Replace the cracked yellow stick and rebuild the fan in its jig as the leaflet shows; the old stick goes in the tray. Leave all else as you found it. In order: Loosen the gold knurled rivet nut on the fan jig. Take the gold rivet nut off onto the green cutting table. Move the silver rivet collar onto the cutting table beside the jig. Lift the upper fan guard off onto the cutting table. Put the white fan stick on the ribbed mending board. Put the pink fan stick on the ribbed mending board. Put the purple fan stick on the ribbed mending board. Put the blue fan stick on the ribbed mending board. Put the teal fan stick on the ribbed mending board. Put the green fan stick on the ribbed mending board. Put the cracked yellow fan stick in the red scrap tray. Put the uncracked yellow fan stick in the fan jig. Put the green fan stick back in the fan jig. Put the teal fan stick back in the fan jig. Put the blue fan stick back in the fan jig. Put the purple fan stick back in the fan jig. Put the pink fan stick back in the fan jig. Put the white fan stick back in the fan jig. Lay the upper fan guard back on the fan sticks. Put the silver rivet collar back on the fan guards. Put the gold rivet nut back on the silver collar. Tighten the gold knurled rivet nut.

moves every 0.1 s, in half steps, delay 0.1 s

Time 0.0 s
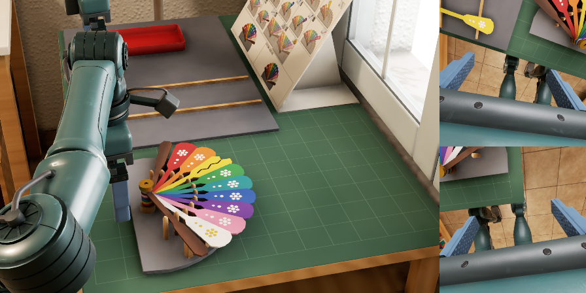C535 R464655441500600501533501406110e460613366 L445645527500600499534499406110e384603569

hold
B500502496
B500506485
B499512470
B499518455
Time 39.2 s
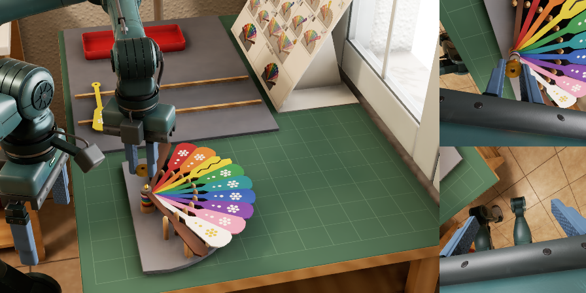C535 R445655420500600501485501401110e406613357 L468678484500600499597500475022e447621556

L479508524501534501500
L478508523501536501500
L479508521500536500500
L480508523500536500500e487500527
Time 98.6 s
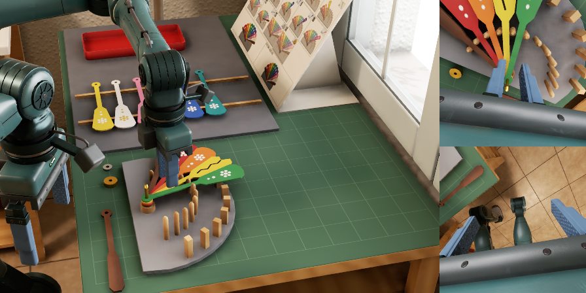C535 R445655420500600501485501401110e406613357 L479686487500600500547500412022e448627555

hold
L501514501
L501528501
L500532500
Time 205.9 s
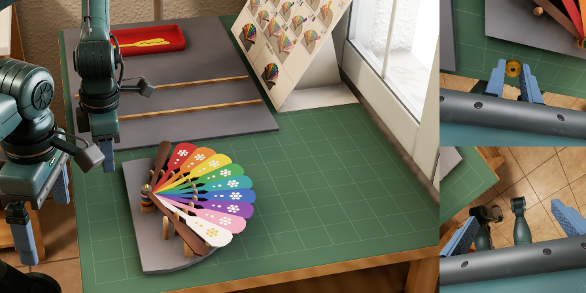C535 R445655420500600501485501401110e406613357 L450688503501600500525500403022e436613574

L517432483500492500500e497464486
L528458469500486500500
L545480452500478500500
L558496442500472500500
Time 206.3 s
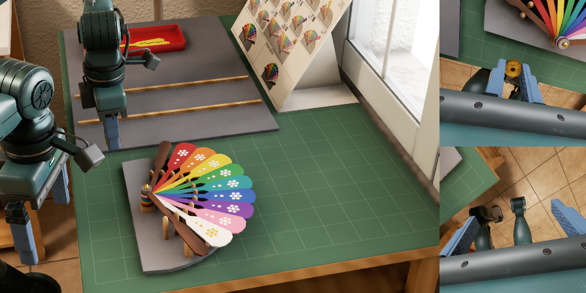C535 R445655420500600501485501401110e406613357 L456674497500600500535500406022e437605568

L562502437500470500500
L558502439499472499500
L544502453499480499500
L527502473500488497500
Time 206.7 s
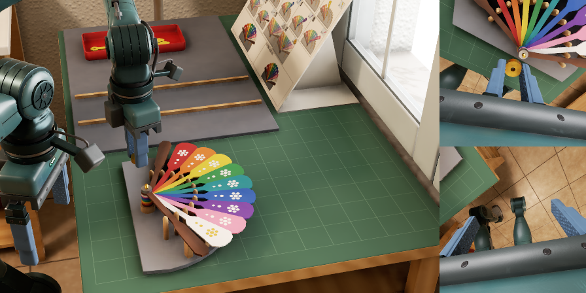C535 R445655420500600501485501401110e406613357 L468675484499600500553501415022e444606554

L513500487500494497500
hold
hold
hold
L500510500e500498497
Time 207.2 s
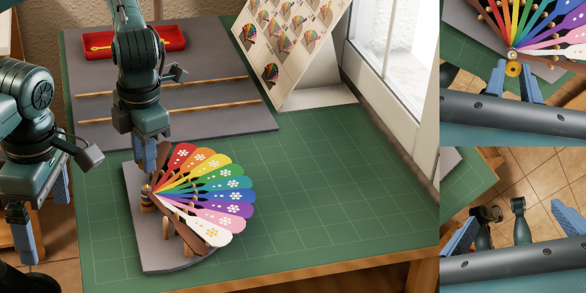C535 R445655420500600501485501401110e406613357 L470675482500600500555500417022e445606552

L499522499
L497534500
L497540500
L497532500
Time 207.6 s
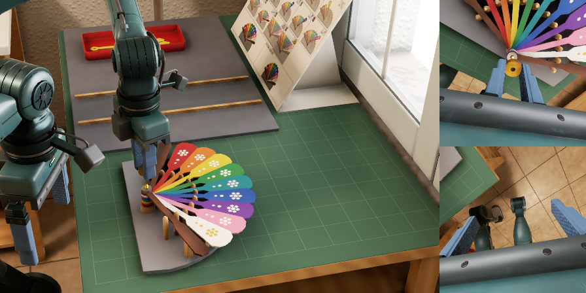C535 R445655420500600501485501401110e406613357 L469679482500600500555500417022e445607551

L499520501
L500514500
L500512500
hold
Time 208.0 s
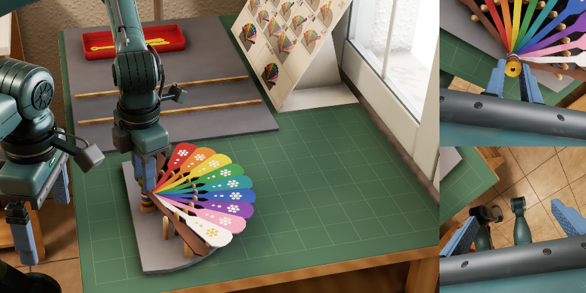C535 R445655420500600501485501401110e406613357 L469684482500600500555500417022e446610551

hold
L500500500501546501500
L500500500501592501500e501506501
L500500500500608503500
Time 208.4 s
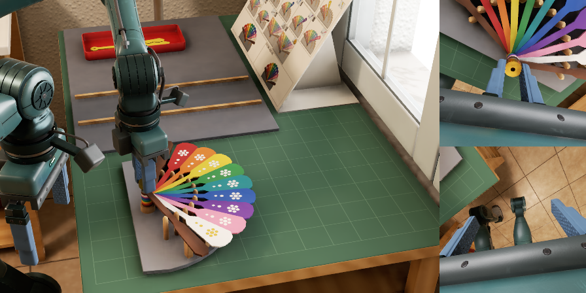C535 R445655420500600501485501401110e406613357 L469685482500600500543500410022e447611551

L500500500500610500500
L500500500500610500500e501512504
L500500500501610501500
L500500500501610501500e501508501
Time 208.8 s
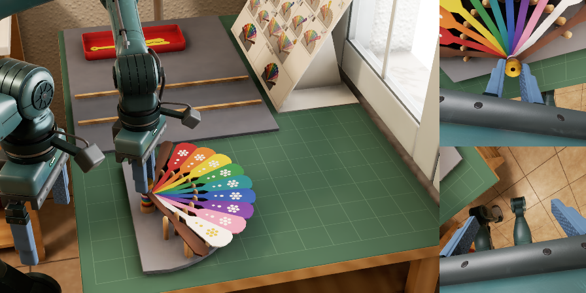C535 R445655420500600501485501401110e406613357 L469685482500600500453500412022e447614552

L500500500500610500500
L499500499500610500500
L499500499501612501500e501508501
L499500499501610501500
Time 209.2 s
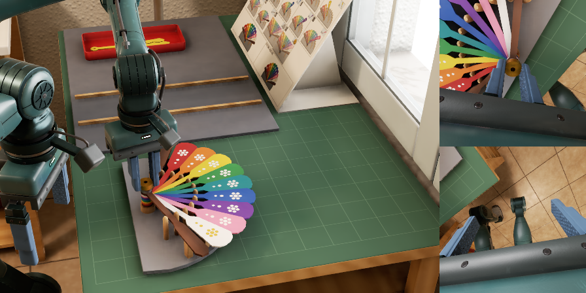C535 R445655420500600501485501401110e406613357 L469685482501600500403501476022e447616553

L499500499500610503500
L499500499500610503500e501510501
L497500500500612503500
L496500499500610503500e500506503
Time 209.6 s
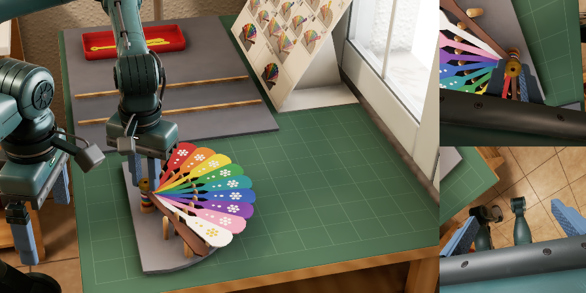C535 R445655420500600501485501401110e406613357 L470685482500600500412500547022e448618553

L496500499500610503500
L496500499500610503500e501506499
L497502500500610503500
L497502500500610503500
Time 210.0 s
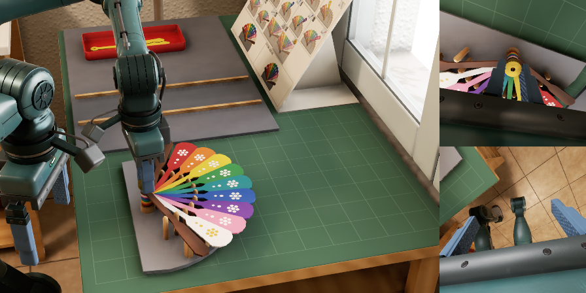C535 R445655420500600501485501401110e406613357 L470685482501600500486500599022e448620554

L497502500501610501500e500506503
L497500500501612501500
L497500500501604501500
L497500500500564503500e500500500
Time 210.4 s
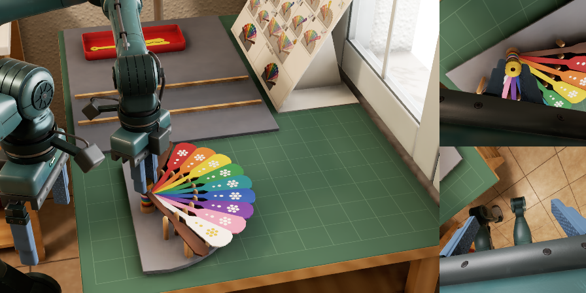C535 R445655420500600501485501401110e406613357 L469685482501600500564499577022e448622554

hold
hold
hold
L497502500499500501510
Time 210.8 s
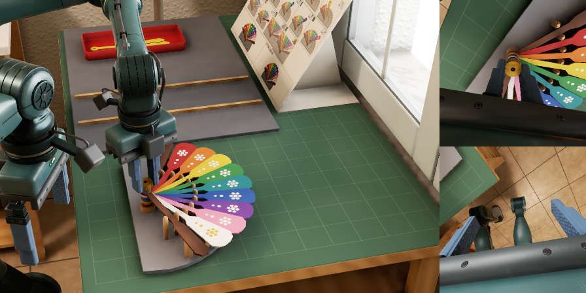C535 R445655420500600501485501401110e406613357 L469685482501600500577499564022e448621554

hold
hold
hold
L500498500500476500500
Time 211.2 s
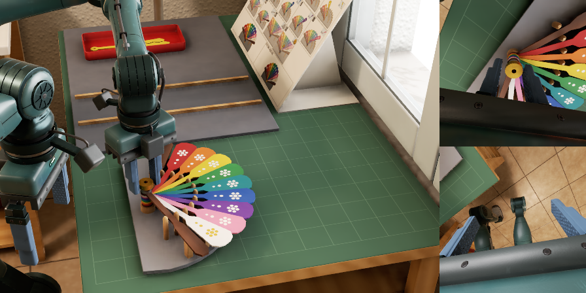C535 R445655420500600501485501401110e406613357 L469686482500600499577500564032e448621554

L500498500500436500500
L500500500500406500500e500494497
L501500501500398500500
L500500500500398500500
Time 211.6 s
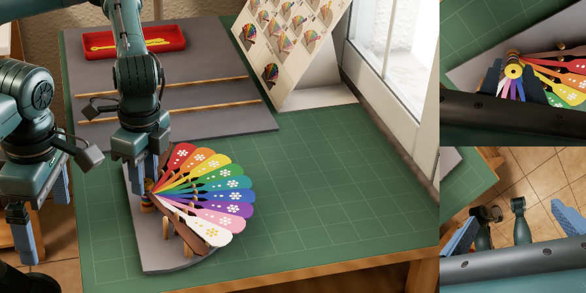C535 R445655420500600501485501401110e406613357 L469685482500600500526500596032e448620554

L500500500500398500500e500492497
L500500500500396500500
L500500500500398500500e499488499
L500500500500396500500
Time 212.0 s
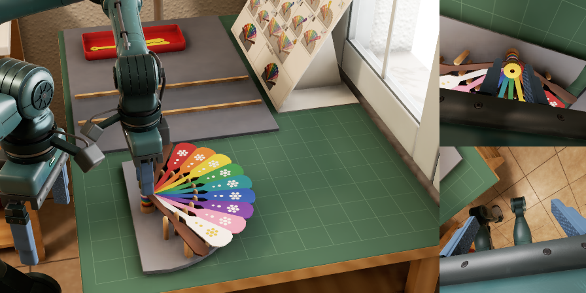C535 R445655420500600501485501401110e406613357 L469686482500600500451500587032e448619554

L500500500501398499500
L500500500501400499500e500492497
L500500500499398499500
L500500500499398499500e499490499
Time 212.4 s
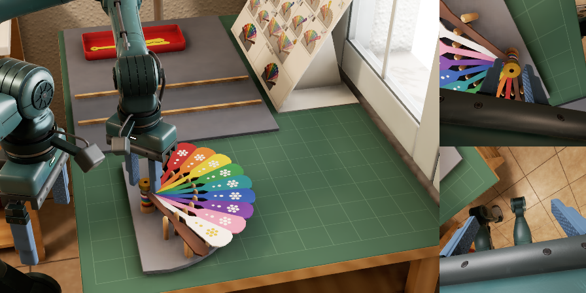C535 R445655420500600501485501401110e406613357 L469685482500600500404500528032e448617553

L500500500500396500500
L500500500500396500500
L500500500500398500500e499490499
L501500501500398500500
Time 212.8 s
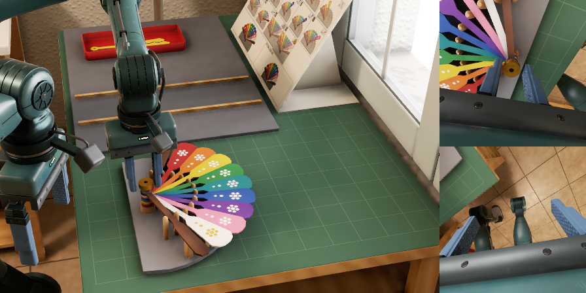C535 R445655420500600501485501401110e406613357 L469686482500600500412500453032e447616553

L500500500499396499500e497488500
L500500500499396499500
L500498500500398500500e499488496
L500500500500398500500
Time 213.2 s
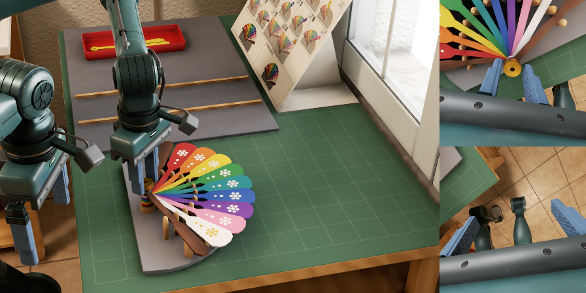C535 R445655420500600501485501401110e406613357 L469685482500600500471500404032e447613552

L500500500500396500500e499486493
L500500500500398500500
L500500500499400499500
L500500500499398499500e497486497
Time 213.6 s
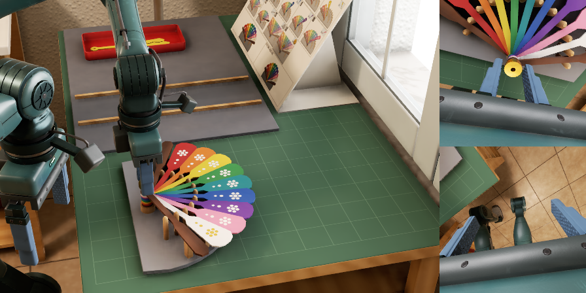C535 R445655420500600501485501401110e406613357 L469685482500600500538500407032e447611551

L500500500500398500500
L500500500500396500500
L500500500500398500500e497486494
L500500500500420500500
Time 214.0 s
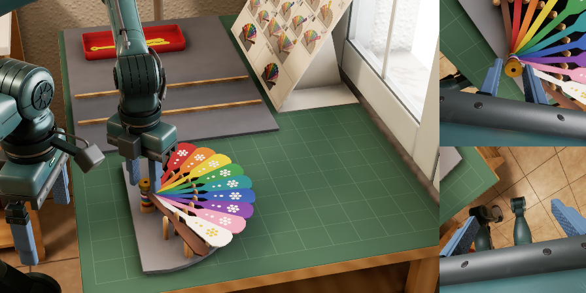C535 R445655420500600501485501401110e406613357 L469686482500600500595500469032e446608550

L500500500501460499500
hold
hold
L500498500499502499468
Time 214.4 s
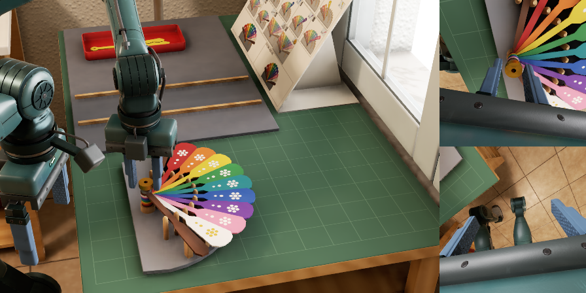C535 R445655420500600501485501401110e406613357 L469686482500600500599500486032e446607549

hold
L500500500
hold
hold
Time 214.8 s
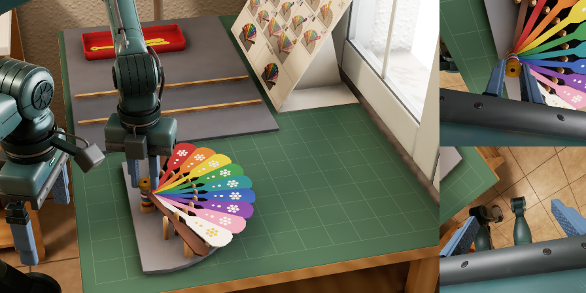C535 R445655420500600501485501401110e406613357 L469685482501600500599499486022e446607550

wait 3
L500502500501546501500
L500502500501592501500e503512503
L500502500500608503500
L500502500500612503500
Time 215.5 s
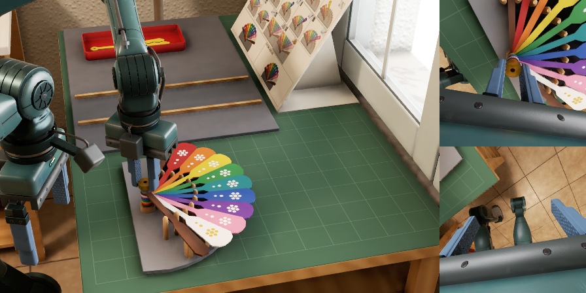C535 R445655420500600501485501401110e406613357 L469685482501600500583500445022e446609551

L500502500499610501500e501512507
L497502500499610501500
L497502500500610500500
L499502499501610501500
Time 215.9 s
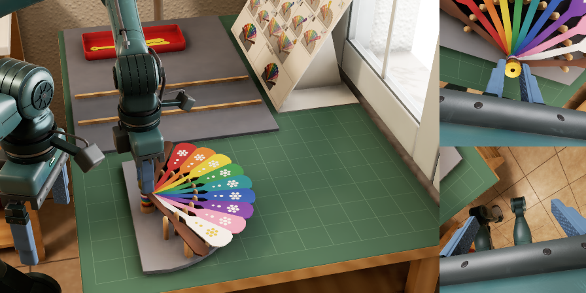C535 R445655420500600501485501401110e406613357 L469685482501600500514500401022e447612552

L499502499500610503500e501510501
L499502499500612503500
L497502500501610501500
L497502500500612503500e501510504
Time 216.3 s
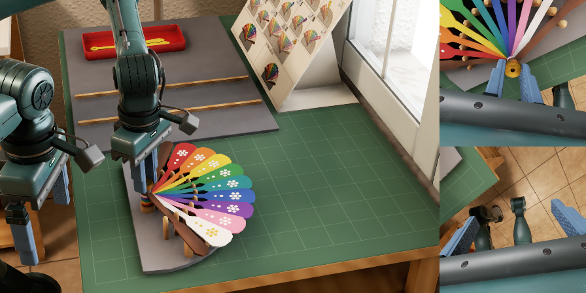C535 R445655420500600501485501401110e406613357 L469685482501600500436501423022e447615552

L497502500500610503500
L497502500500610503500
L497502500500610503500e501510501
L497502500501610501500
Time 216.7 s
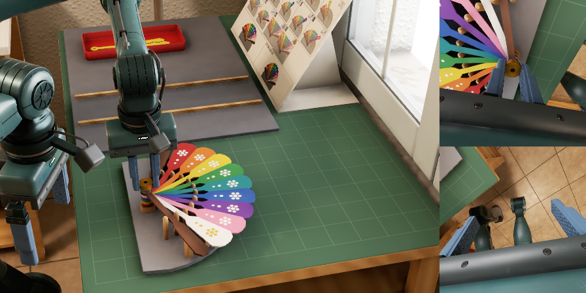C535 R445655420500600501485501401110e406613357 L469685482501600500400501496022e448617553

L497502500501612501500
L497502500500610503500e500506503
L497502500500610503500
L497502500501610501500
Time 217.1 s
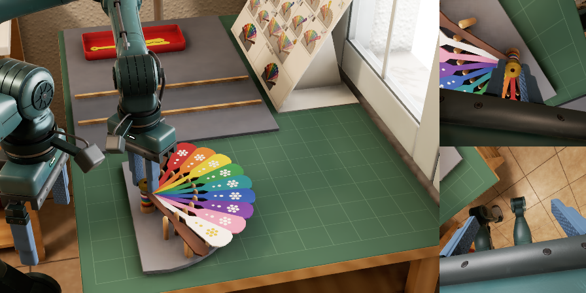C535 R445655420500600501485501401110e406613357 L469685482501600499430501571022e448619554

L497502500501610501500
L497502500501610501500e501506499
L497502500501610501500
L497502500501612501500
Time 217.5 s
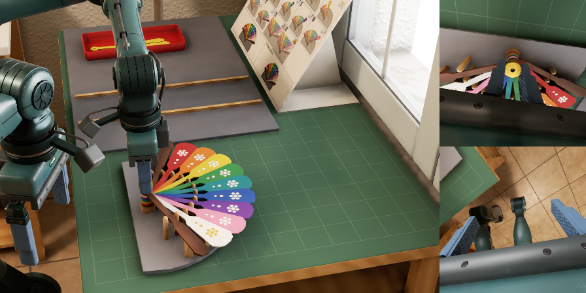C535 R445655420500600501485501401110e406613357 L469685482501600500506500600022e448620554

L497502500501612501500e500504500
L499502501501604501500
L500502500500566503500
hold
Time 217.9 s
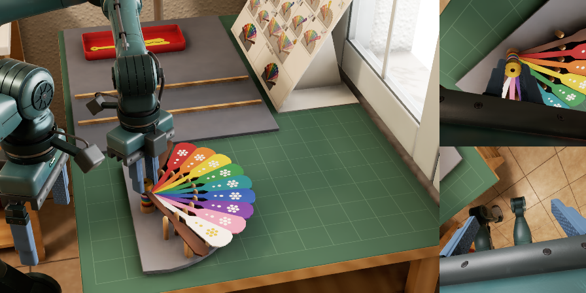C535 R445655420500600501485501401110e406613357 L469685482501600500574500567022e448622554

hold
hold
L497502500501500501510
hold
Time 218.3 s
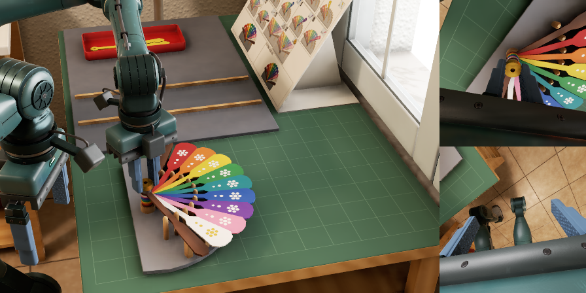C535 R445655420500600501485501401110e406613357 L469686482500600499577500564024e448622554

L500500500
hold
L501498499499474499500
L501498499500430497500e499490501
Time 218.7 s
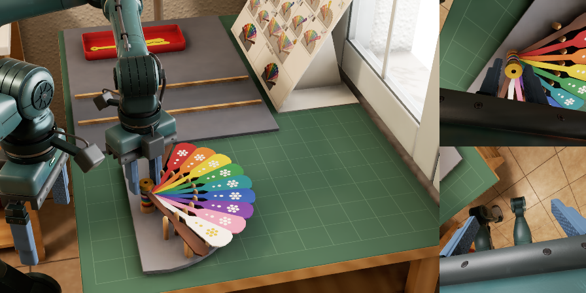C535 R445655420500600501485501401110e406613357 L469686482500600500575500566032e448622554

L500500500500400500500
L500500500500390500500
L500502500500390500500e499492501
L500500500500390500500
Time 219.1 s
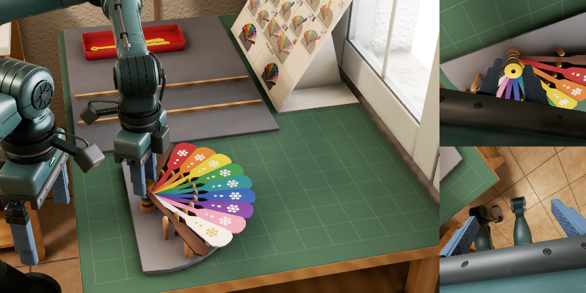C535 R445655420500600501485501401110e406613357 L469686482500600500511500599032e448620554

L500500500500388500500
L500500500501390499500e499488499
L500500500501390499500
L500498500499390499500
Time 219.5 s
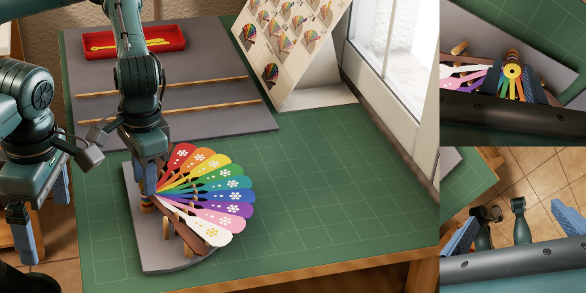C535 R445655420500600501485501401110e406613357 L469686482500600500434500575032e448618553

L500500500499388499500e499492501
L500500500500388500500
L500500500500390500500e499486496
L501500501500390500500
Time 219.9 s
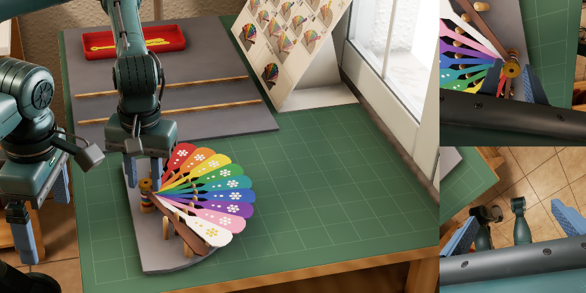C535 R445655420500600501485501401110e406613357 L469686482500600500401500512032e448617553

L500500500500390500500
L500500500499388499500e499490499
L500500500499390499500
L500500500500392500500
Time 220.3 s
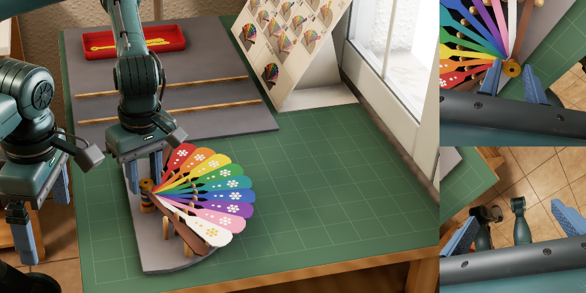C535 R445655420500600501485501401110e406613357 L469686482500600500433500426032e447614553

L500500500500390500500e499488496
L500500500500388500500
L500500500500388500500e497484497
L500500500499390499500
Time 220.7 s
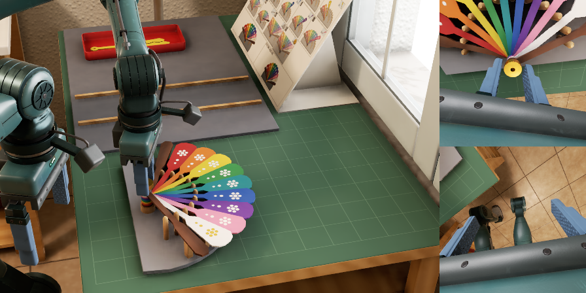C535 R445655420500600501485501401110e406613357 L469686482500600500510500400032e447612551

L500500500499390499500
L499500501500390500500e497484494
L501500501500388500500
L500498500500390500500
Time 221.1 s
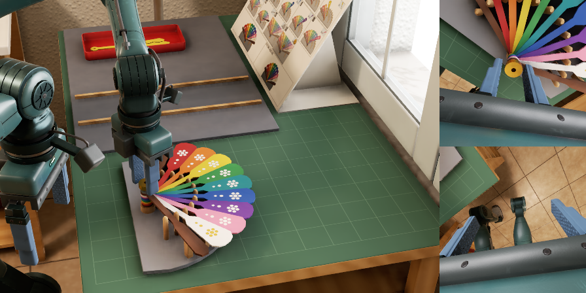C535 R445655420500600501485501401110e406613357 L469686482500600500580500440032e446609551

L500500500500414500500e497486494
L500500500500460500500
hold
hold
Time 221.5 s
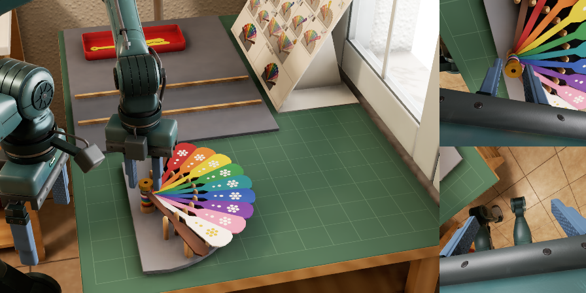C535 R445655420500600501485501401110e406613357 L469686482500600500599500486032e446607550

L500500500500500500468
hold
hold
hold
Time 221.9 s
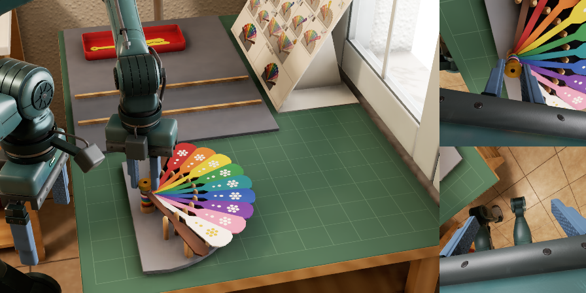C535 R445655420500600501485501401110e406613357 L469686482500600500599500486023e446607550

hold
hold
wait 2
L500500500500546500500
L500500500500594500500
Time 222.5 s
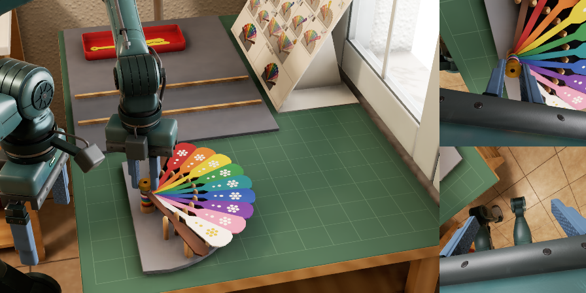C535 R445655420500600501485501401110e406613357 L469686482500600500596500473022e446608550

L499500499500610500500e503514506
L499500499500608500500
L499500499500610503500
L499500499500610503500e501512504
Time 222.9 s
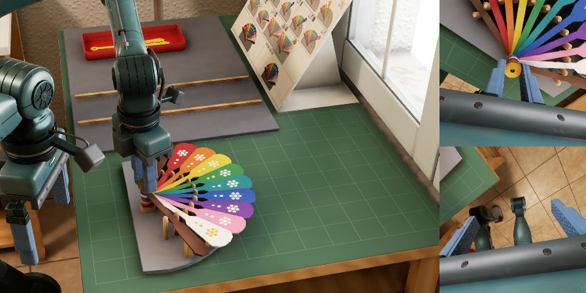C535 R445655420500600501485501401110e406613357 L469686482501600500544500410022e447611551

L499500499500610503500
L497500500500612503500
L497500500500610503500e501512504
L497500500500612503500
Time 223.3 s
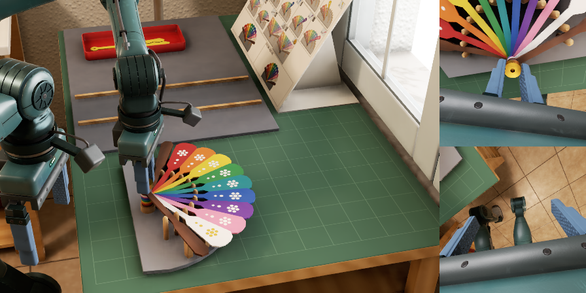C535 R445655420500600501485501401110e406613357 L469686482501600500473500404022e447613552

L497500500500612503500
L497502500500612503500e501508501
L497502500500610503500
L497502500500610503500
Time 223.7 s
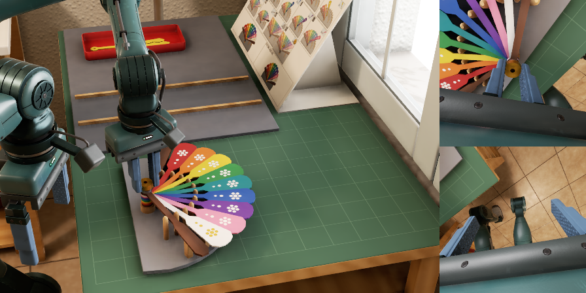C535 R445655420500600501485501401110e406613357 L469686482501600500406501465022e447616553

L497502500500610503500e501510501
L497502500500610503500
L497500500500612503500
L497500500500610503500e500506503
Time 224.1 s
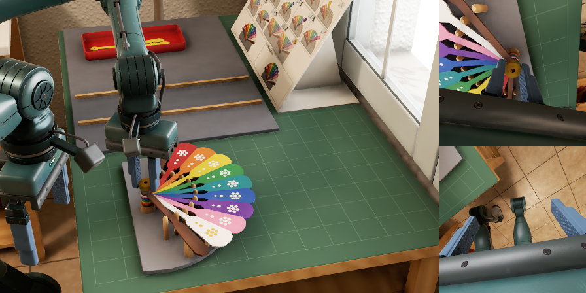C535 R445655420500600501485501401110e406613357 L469686482501600500412501547022e448618553

L497500500500610503500
L497500500501612501500
L497500500501612501500e501506499
L497500500501610501500
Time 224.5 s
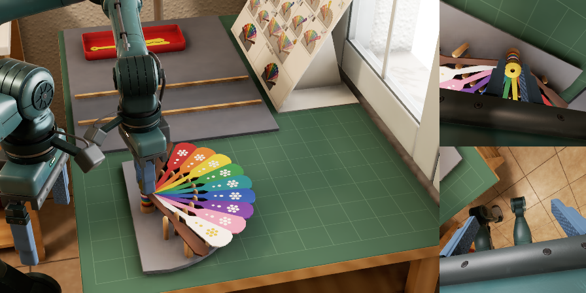C535 R445655420500600501485501401110e406613357 L469686482501600500465500594022e448620554

L497500500501612501500
L497500500500610503500e501508499
L497502500500610503500
L497502500501604501500
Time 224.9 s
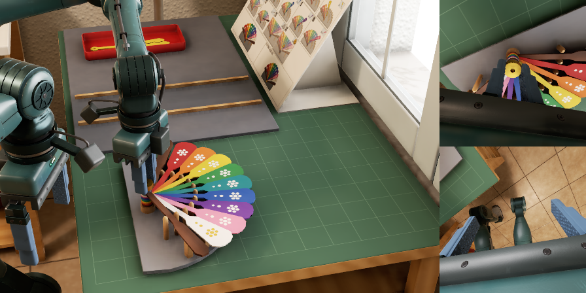C535 R445655420500600501485501401110e406613357 L469686482501600500556500583022e448622554

L497500500501564501500
Le500494497
hold
hold
